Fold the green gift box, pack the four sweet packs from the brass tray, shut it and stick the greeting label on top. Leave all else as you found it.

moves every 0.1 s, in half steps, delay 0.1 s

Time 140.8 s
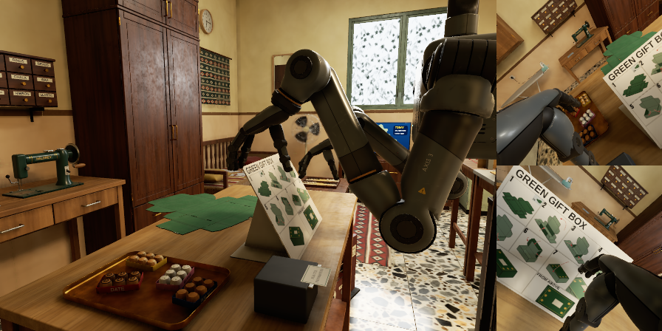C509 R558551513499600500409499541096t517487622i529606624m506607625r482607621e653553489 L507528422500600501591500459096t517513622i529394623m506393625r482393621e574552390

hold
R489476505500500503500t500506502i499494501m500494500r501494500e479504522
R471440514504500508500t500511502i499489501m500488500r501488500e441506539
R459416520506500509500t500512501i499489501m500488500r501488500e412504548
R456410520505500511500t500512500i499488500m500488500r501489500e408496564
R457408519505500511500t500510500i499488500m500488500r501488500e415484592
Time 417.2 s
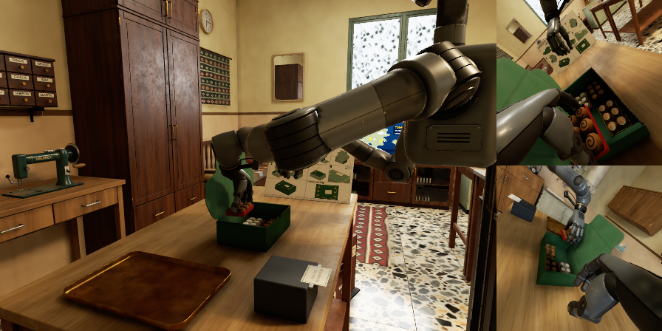C509 R540558552485598490417482447028t517524624i526569625m506569624r485569621e637548532 L494569488494600502467500406092t516512622i528403624m506403625r483403621e520510380

L512500560499512502500
L508500530500506500500
L503500507
L500498500
L500498500502500501500
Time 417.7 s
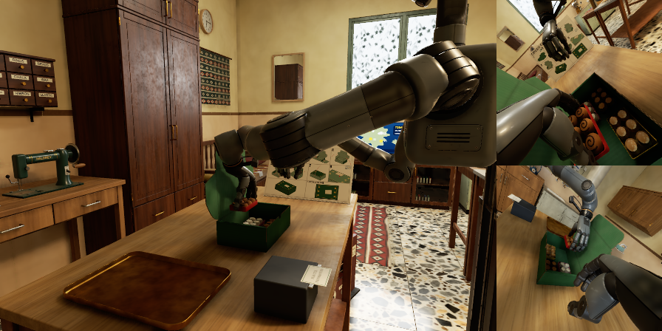C509 R540558553485598490417482447028t517524624i526569625m506569624r485569621e637548532 L497570499494600502459500409092t516512622i528403624m506403625r483403621e519512394

hold
L500504500
L498530499493500503500
L497562500487498505500e504508525
L497572500485498507500e504508532
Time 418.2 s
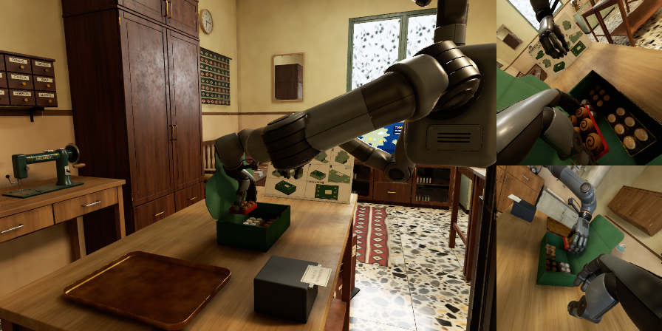C509 R540557552485598490417482447028t517524624i526569625m506569624r485569621e637548532 L496574499492600500459497409092t516512622i528403624m506403625r483403621e519512395

L497564498483500507500
L496548492484500508500
L497534490488500506500
L499528492t501489503i501507501m499504500r499502500
L499526494498500503500i501507501m499504500r499503500
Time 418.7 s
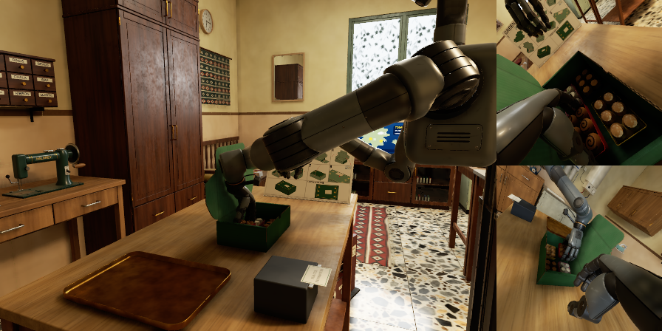C509 R540558553485598490417482447028t517524624i526569625m506569624r485569621e637548532 L495588497487598487460482410092t516512622i528403624m506403625r483403621e521514402

L500524497507500497500i501507501m499504500r499503501
L500520497517500493500i501507501m499504500r499503501
L500518497521500491500i501507501r499503501
L500516497520500489500i501507501r499501500
L500510497512500494500i501507501r499501500
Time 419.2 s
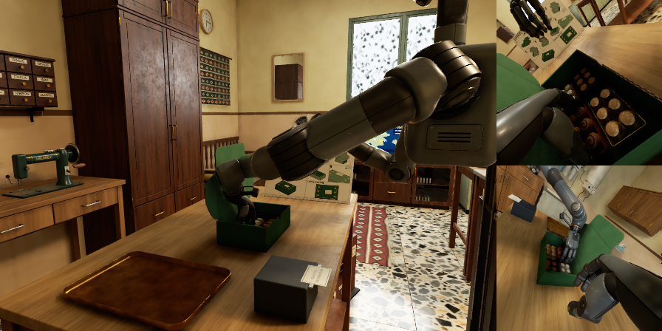C509 R540557552485598490417482447028t517524624i526569625m506569624r485569621e637548532 L495593497491600499460495408092t517512622i528403624m506403625r483404621e523518399

Li501507501r499501500
Li501507501r499502500
Li501507501r499502500
Li501507501r499502500
L500506500i501507501r499502500
L500512500i501507501r499502500
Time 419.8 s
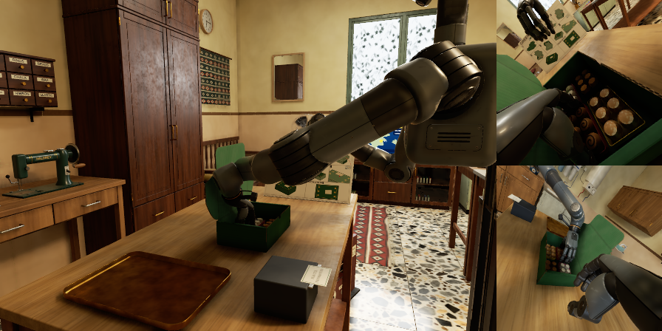C509 R540557552485598490417482447028t517524624i526569625m506569624r485569621e637548532 L495594497493600503460500408092t517512622i528403624m506403625r483404621e523520398

L501512498i501507501r499502500
Lt499490503i501507502r499503501
Li501507502r499503501
Li501507501r499502501
Lt500492503i501506501m500503501r499501500
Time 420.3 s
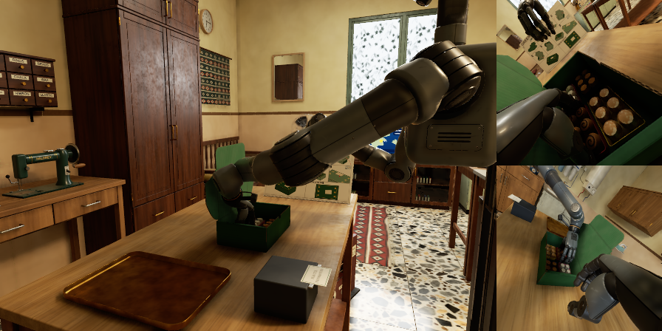C509 R540557552485598490417482447028t517524624i526569625m506569624r485569621e637548532 L495594497493600504460501408093t517512622i528403625m506403624r483404621e524521398

L500506497t500497501i500502500m500501500
L499502494t501500500i500499500m500499500r500499500
L499500494t500502499i500499500m500499500r500499500
L499500494i500498500m500498500r500498500
L498498496t500503499
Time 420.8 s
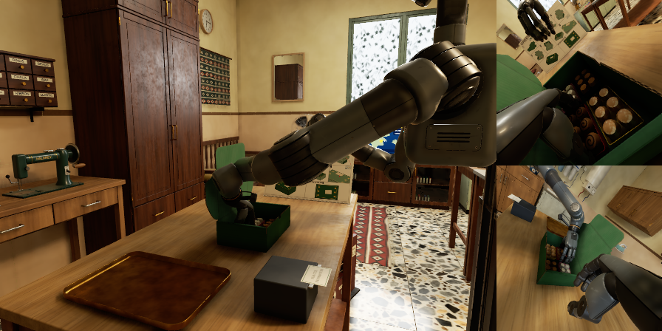C509 R540558553485598490417482447028t517524624i526569625m506569624r485569621e637548532 L495594496493600503460500408094t517512622i528401625m506401624r483402621e524521397

L500494497
R498500499 L500486497t500505498
L500476500
L504466508t501505498
L511458515499500502500
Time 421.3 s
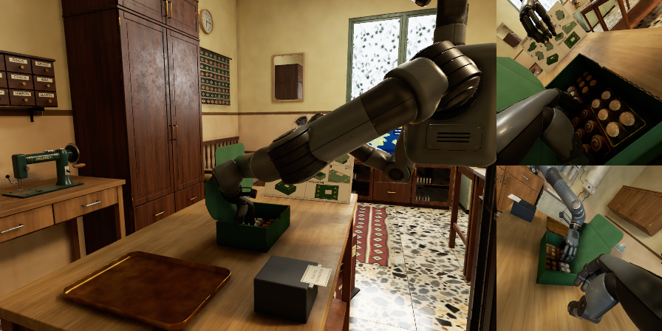C509 R540558552485598490417482447028t517524624i526569625m506569624r485569621e637548532 L495591496493600502460499408096t517513621i528400625m506400624r483401621e523519396

R503500500 L527462521498500506500t500501500i500498500m500498500r500497500
L541472525496500512500t500496502m500497500r500496500
L547478524497498515500t499494502i500498500e493488495
L545482520497498515500t500494502
L532490513
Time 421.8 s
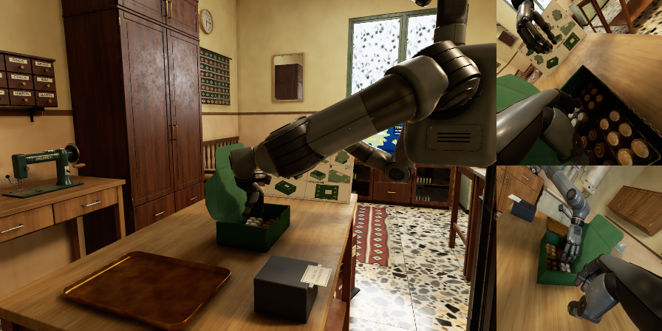C509 R540558552485598490417482447028t517524624i526569625m506569624r485569621e637548532 L503582501484599500461493408096t517512622i529397624m506397624r482397621e521516396

L517496507499500504500
hold
hold
L500498500
hold
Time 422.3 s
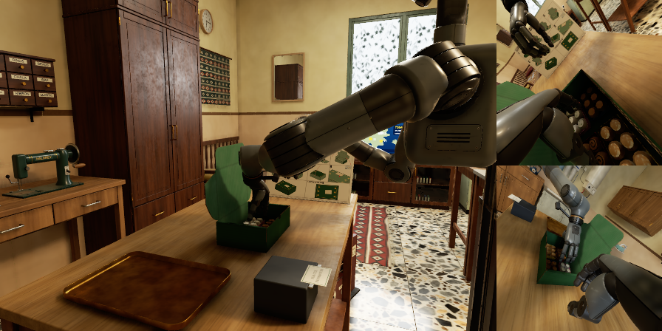C509 R540558552485598490417482447028t517524624i526569625m506569624r485569621e637548532 L506581503481598499462491408096t517510623i529397625m506397624r482397621e521516396

hold
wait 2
L521520495499500509500
L539538491498498516500
L535544493
L513536495501500506500
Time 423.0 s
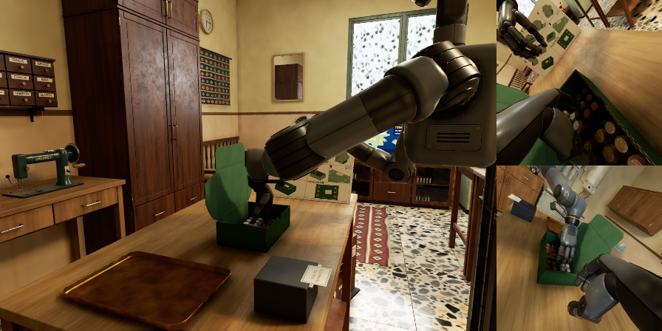C509 R540558552485598490417482447028t517524624i526569625m506569624r485569621e637548532 L510585502475597498463488408096t517510623i529397625m506397624r482397621e522518394

L500524493
L496516485
L494514481
L494512481
Li499507502
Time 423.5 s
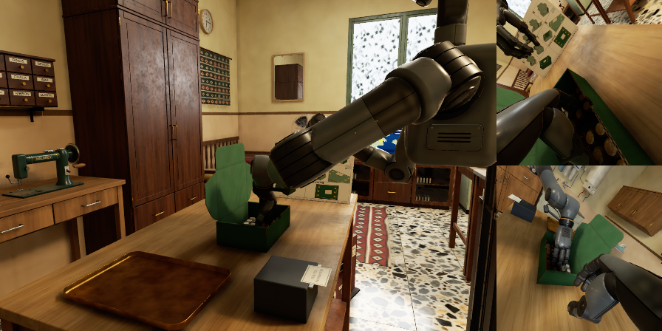C509 R541558552485598490417482447028t517524624i526569625m506569624r485569621e637548532 L511589500473596500463490408096t517510623i529392623m506397624r482397621e524521392

L499504492i499509503
L499486494i499511504
L496466495496500499500i499511503
L490446493499500494500i500505501
L486440485501502488500i500498499
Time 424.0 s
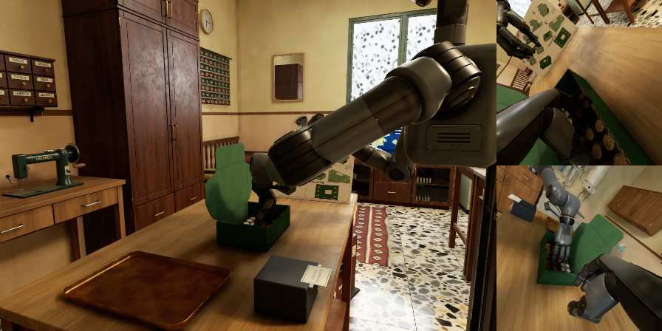C509 R540558552485598490417482447028t517524624i526569625m506569624r485569621e637548532 L511586499473596499463489408095t517510623i528400625m506397624r482397621e523519390

L482440480500502486500i500495499
L482448480500502486500
L486464488503502490500
L493482495
L498494499500500497500
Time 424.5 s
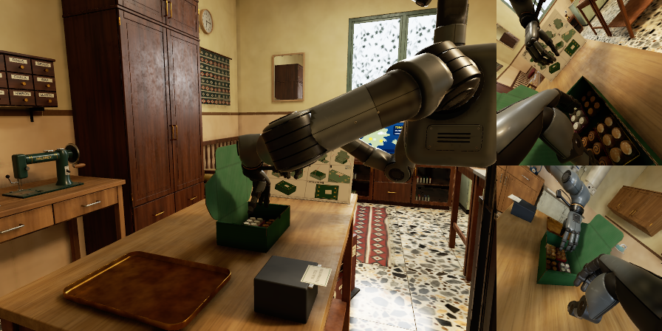C509 R540558552485598490417482447028t517524624i526569625m506569624r485569621e637548532 L507572494484599501461494408096t517510623i529397625m506397624r482397621e520511386

hold
hold
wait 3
L501502498
hold
hold
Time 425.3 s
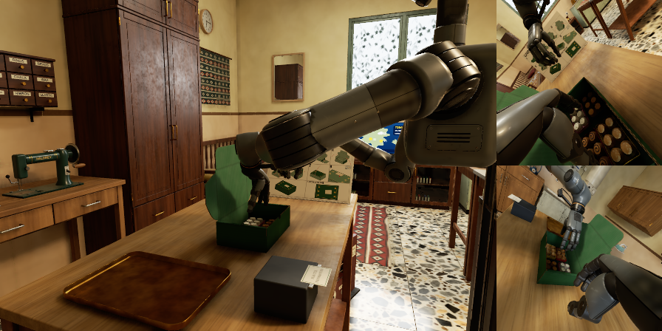C509 R540558552485598490417482447028t517524624i526569625m506569624r485569621e637548532 L507571494485599501461495408096t517510623i529397625m506397624r482397621e520511386

hold
R493472483501522506500t500498500i500502500m500502500r500502500 L494488474499480487500t500491501i499506500m500506500r500505500
R487444464499546512500 L489474446501462474500t500486501i499511500m500512500r501510500
R483430451500556514500t500499500m500501500r500501500 L488466430502454467500t500486500i499511499m500513500r501511500
R480428449501556516500e499524446 L488466430502454467500t500489500i499510500m500513501r501511500e513478430
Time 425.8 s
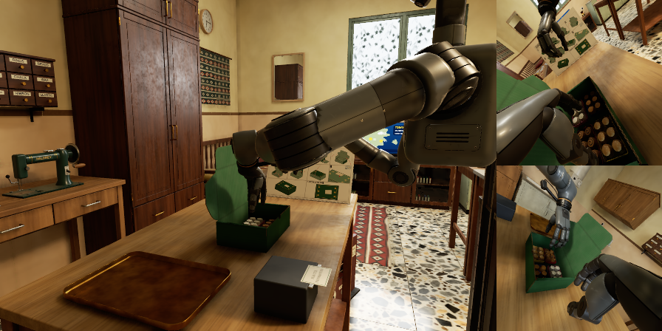C509 R538550548478597494409478466031t517523624i526571625m506571625r485571621e639551528 L506568487498600499478499403077t517499624i528406625m506405624r483404621e520511380

R466430451500554514500 L485470435503454468500t500489500i499512500m500512500r501511500
R450434452498552513500 L482474443503452468500t499486500i499513500m500512500r501511500
R433436453498544513500 L479478446506452470500t500487500i499511500m500512500r501511500
R420440453499536512500 L476480451509452474500t500490500i499510500m500511500r501512500
R414448456501528508500 L474482454512450476500t501494499i500505500m500502500
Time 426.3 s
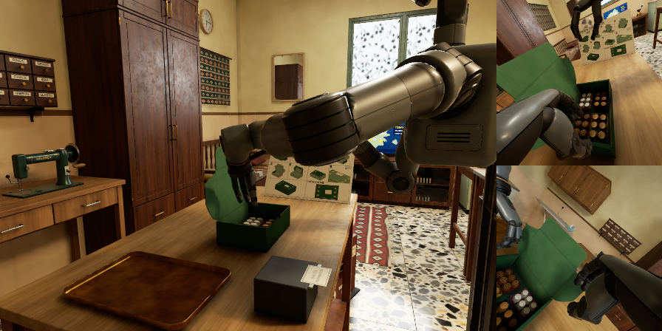C509 R525532535466594505406466510031t517523624i526571625m506571624r485571621e631555517 L502560471525596509522503403040t517481624i526424625m506424625r485421621e526506361

R409454460501524506500e411476515 L470484459513450478500t500502500i500502500m500501500r500502500
R409458462501522506500e414468517 L471488462514450480500t500502500i500501500m500501500r500502500
R409458462501520506500e416460519 L471488465514450480500t500489498i499508499m500505499
R413460463500520507500e420456516 L470488466516450482500t500499500i500502500m500502500
R423464467500518507500e428456515 L470488466516448482500t500494499i500504499m500502499
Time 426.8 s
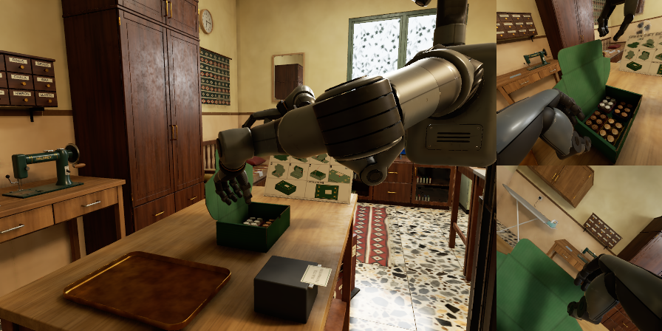C509 R498518523463592514413461531031t517523624i526571625m506571624r485571621e602545520 L493555460533586538569506428026t517473623i525432624m506430624r485428621e536501345

R449476479499512504500e453468508 L472490468517448480500t500504501i500497500m500500501
R475488490 L470490469518450481500
L467490474520450482500
L463490483520450482500
L451490500525452486500
